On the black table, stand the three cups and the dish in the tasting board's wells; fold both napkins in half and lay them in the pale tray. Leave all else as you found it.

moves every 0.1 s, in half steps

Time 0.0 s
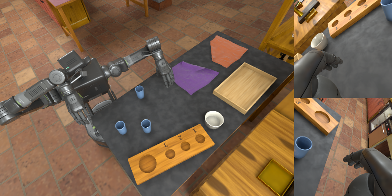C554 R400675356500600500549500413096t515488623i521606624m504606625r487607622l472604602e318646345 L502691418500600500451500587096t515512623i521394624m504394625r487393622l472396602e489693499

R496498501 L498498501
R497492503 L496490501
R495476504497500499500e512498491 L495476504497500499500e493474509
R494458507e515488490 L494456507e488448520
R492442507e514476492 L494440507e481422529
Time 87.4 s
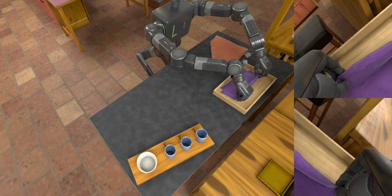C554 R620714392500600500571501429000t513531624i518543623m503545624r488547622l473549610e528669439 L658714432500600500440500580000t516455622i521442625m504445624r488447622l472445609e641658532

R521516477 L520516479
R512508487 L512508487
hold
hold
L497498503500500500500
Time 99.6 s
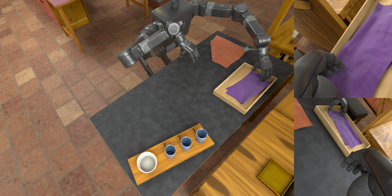C554 R545679450501600500592499461070t515504625i521589626m503589626r487590622l473592608e452659438 L659716434502599490485511598071t515495625i521409626m504409625r488410622l472409608e647665541

L491500510500522500500t500497500i500504500m500505500r500504500
L491498510500522500500t500496500i500505500m500505500r500505500l500505501
L493500509501522502500m500505500r500504500
L493498509500522500500t500496500i500505500m500505500r500505500l500506500
L495498509500520500500t500496500i500505500m500505500r500504500
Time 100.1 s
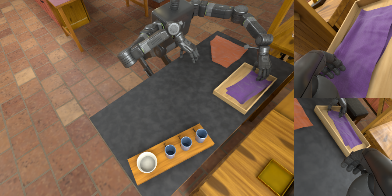C554 R545679451501600500592499461070t515504625i521589626m503589626r487590622l473592608e452659438 L657716436500599490502510599061t515491625i521415625m504416626r488417622l472415609e647669542

L495498510500520500500t500496500i500505500m500505500r500505500l500504500
L495500510500522500500t500496500i500505500m500505500r500504500l500503500
L495498509498518501500t500496500i500505500m500504500
Lt500496500
Lt500495500i500503500m500502500r500506500l500505500
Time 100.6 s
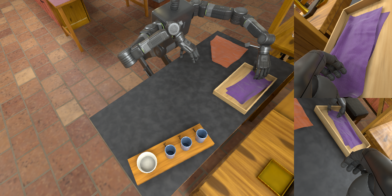C554 R545679450500600500592500461070t515504625i521589626m503589626r487590622l473592608e452659438 L656716437498599489518511598047t515485625i521423625m504423626r488422622l472421609e647671542

Lt500488498i500506499m500504499r500507500l500506500
Lt499500500i501500500m500500499r500499500l500499500
Lt500503500i500498500m500499500
hold
hold
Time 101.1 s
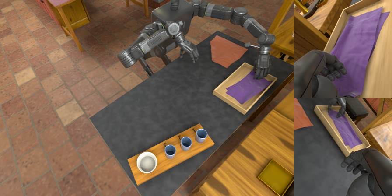C554 R545679450500600500592500461070t515504625i521589626m503589626r487590622l473592608e452659438 L656716437498599489518511598044t515483624i521424625m504424625r488423622l472421609e647671542

hold
L498500501502500499500t500497500i500503500m500503500r500503500l500503500
L496500501504500500500t500495500i500502500m500501500r500506500l500506500
L496500500t500498500m500502500r500502500l500502500
L496498500t500495500i500504500m500505500r500505500l500505500
L497498499502500499500r500505500l500504500
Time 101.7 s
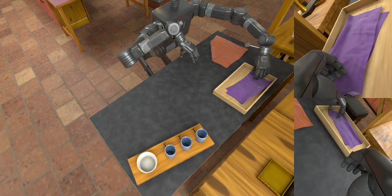C554 R545679450501600500592500461070t515504625i521589626m503589626r487590622l473592608e452659438 L656717437498600491518509598039t515479624i521426625m504426625r488427622l472425609e647671540

L497498499504500499500t500496500i500504500m500505500l500505500
L497500499t500496500i500504500m500505500r500505500l500505500
L496498501504500499500t500496500i500504500m500505500r500505500l501505500
Lt500496500i500504500m500505500r500505500l501505500
L498498507t500496500i500504500m500505500r500505500l500505500
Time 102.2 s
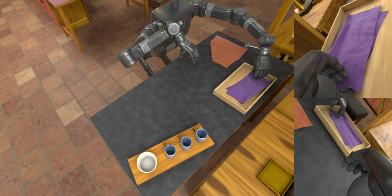C554 R545679450501600500592500461070t515504625i521589626m503589626r487590622l473592608e452659438 L655717437499600494518506598024t515473624i521433625m504435625r488436622l473434609e646670539

L501500508502500499500t500496500i500504500m500505500r500504500l500504500
L502500510t500496500i500505500m500505500r500505500l500505500
L502498510504500499500t499496500i500505500m500505500r500505500l500505500
L503498512t499496500i500505500m500505500r500505500l500505500
L502498510t500496500i500505500m500505500r500505500l500505500
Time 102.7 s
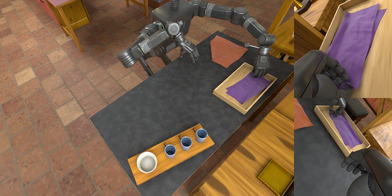C554 R545679451501600500592500461070t515504625i521589626m503589626r487590622l473592608e452659438 L655717438499600496518504598012t515467624i521439625m504442626r488442622l472441609e646670539

Lt500495500i500505500m500505500r500505500l500505500
Lt500495500i500505500m500506500r500505500l500505500
Lt500495500i500505500m500506500r500506500l500506500
Lt500495500i500506500m500506500r500505500
Lt500495500i500506499
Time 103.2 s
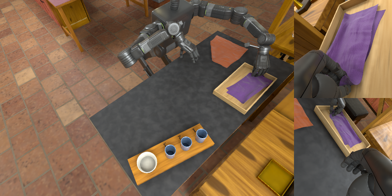C554 R545679450501600500592499461070t515504625i521589626m503589626r487590622l473592608e452659438 L655717439500600496518504598000t515462625i521447626m504450626r488451622l472450610e647670540

Lt500493499i500506498m500504499
Lt500493499i500504499m500502499
Lt501488496i499507498m500505498
Lt502480492i499511496m501507496
Lt503474489i499514494m501509496
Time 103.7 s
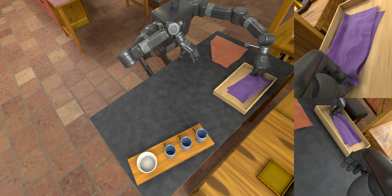C554 R545679450501600500592500461070t515504625i521589626m503589626r487590622l473592608e452659438 L655717439500600496518504598000t515461626i521449626m503451626r488453622l472451609e647670540

Lm501508496
hold
hold
hold
hold
L500484500
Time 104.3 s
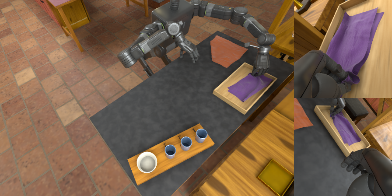C554 R545679450501600500592500461070t515504625i521589626m503589626r487590622l473592608e452659438 L655717439500600496518504598000t517459625i525449626m503453626r488453622l472451609e647670540

L501470497
L500454494e492474486
L500450494t501477490e492472484
L500450494500502500500e490474485
L500460496e490482485
